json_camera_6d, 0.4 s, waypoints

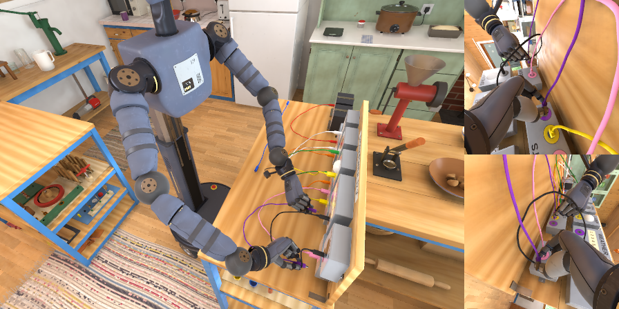R 205 339 740, 79 59 15, 38 -67 64, 1, tips 15 35 124, 16 58 126, 7 45 63, -10 43 56, -22 41 51. L 285 199 872, 80 59 14, 38 -67 64, 0, tips 14 -37 125, 16 -59 126, 7 -45 63, -10 -43 56, -22 -42 51. Base. Camera 1691, -7 -71 -70
{"right": {"position": [0.205, 0.339, 0.740], "rotation": [-0.475, 0.451, 0.756, 0.381, -0.669, 0.639], "gripper": 0.001, "thumb": [0.015, 0.035, 0.124], "index": [0.016, 0.058, 0.126], "middle": [0.007, 0.045, 0.063], "ring": [-0.010, 0.043, 0.056], "little": [-0.022, 0.041, 0.051]}, "left": {"position": [0.285, 0.199, 0.872], "rotation": [-0.472, 0.457, 0.754, 0.377, -0.668, 0.642], "gripper": 0.000, "thumb": [0.014, -0.037, 0.125], "index": [0.016, -0.059, 0.126], "middle": [0.007, -0.045, 0.063], "ring": [-0.010, -0.043, 0.056], "little": [-0.022, -0.042, 0.051]}, "base": [0.000, 0.000, 0.000]}

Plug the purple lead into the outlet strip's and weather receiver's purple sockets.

{"right": {"position": [0.207, 0.340, 0.739], "rotation": [-0.475, 0.451, 0.756, 0.384, -0.667, 0.639], "gripper": 0.000, "thumb": [0.016, 0.043, 0.122], "index": [0.017, 0.049, 0.123], "middle": [0.007, 0.045, 0.064], "ring": [-0.011, 0.043, 0.056], "little": [-0.021, 0.041, 0.052]}, "left": {"position": [0.287, 0.200, 0.871], "rotation": [-0.472, 0.458, 0.754, 0.378, -0.667, 0.642], "gripper": 0.001, "thumb": [0.017, -0.045, 0.122], "index": [0.016, -0.051, 0.123], "middle": [0.007, -0.045, 0.063], "ring": [-0.010, -0.043, 0.056], "little": [-0.022, -0.042, 0.051]}, "base": [0.000, 0.000, 0.000]}
